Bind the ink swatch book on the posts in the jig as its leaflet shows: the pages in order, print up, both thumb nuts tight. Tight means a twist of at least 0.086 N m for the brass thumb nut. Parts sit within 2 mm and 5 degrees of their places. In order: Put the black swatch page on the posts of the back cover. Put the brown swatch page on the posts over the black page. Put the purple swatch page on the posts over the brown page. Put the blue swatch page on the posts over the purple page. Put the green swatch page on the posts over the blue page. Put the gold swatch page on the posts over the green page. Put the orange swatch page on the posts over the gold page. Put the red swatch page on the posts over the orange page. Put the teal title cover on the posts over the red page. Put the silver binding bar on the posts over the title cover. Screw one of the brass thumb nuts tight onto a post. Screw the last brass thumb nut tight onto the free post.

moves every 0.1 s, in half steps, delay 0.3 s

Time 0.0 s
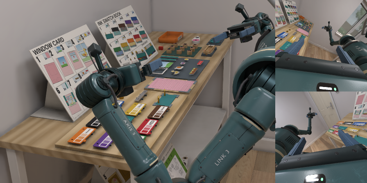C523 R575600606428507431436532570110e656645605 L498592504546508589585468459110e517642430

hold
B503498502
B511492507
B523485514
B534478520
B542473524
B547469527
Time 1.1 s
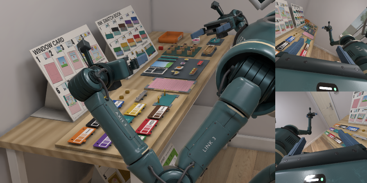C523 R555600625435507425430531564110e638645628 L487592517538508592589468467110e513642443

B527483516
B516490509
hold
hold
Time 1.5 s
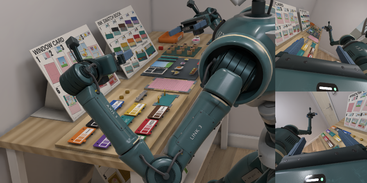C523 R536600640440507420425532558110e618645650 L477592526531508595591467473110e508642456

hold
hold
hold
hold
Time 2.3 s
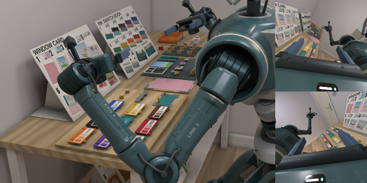C523 R534600641441507419425532558110e614645654 L476592527530508595591468474110e507642458

R480542467535488491500 L493500482
R482542468535486491500 L493500482
R482542468533486490500 L492500484
R482544471535488491500 L492500484
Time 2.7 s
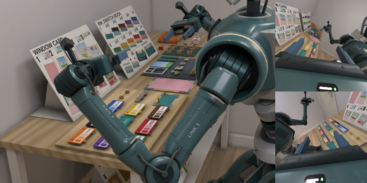C523 R529608634450529419421522557080e612641659 L474591524530508595591467474110e507642457

R484546472533488493500 L493500482
R485544473532488492500 L493500482
R483546477533488490500 L492500484
R486548479535486491500 L493500482
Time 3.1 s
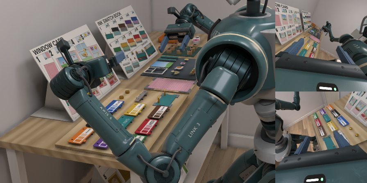C523 R526617628459550424417515554080e609634665 L473592520530508595591467474110e507641456

R488550480533486493500 L493500482
R489550484533488493500 L493500482
R491554488535488491500 L492500484
R493554492532488492500 L492500484
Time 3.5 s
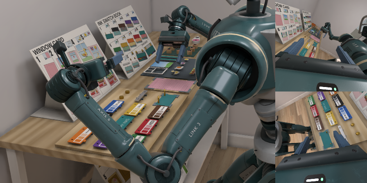C523 R522628622471572437412507547080e602629668 L471592516530508595591467474110e507640455

R497554498528488494500 L493500482
R500554500522490494500 L493500482
R500546500514496495500 L493500482
R500534500 L494500485
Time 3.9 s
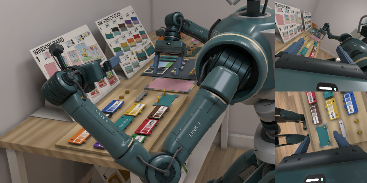C523 R520640620481587454408501540080e593629668 L469592512530508595591467474110e507639454

R500518500 L497500490
L500500497
hold
hold
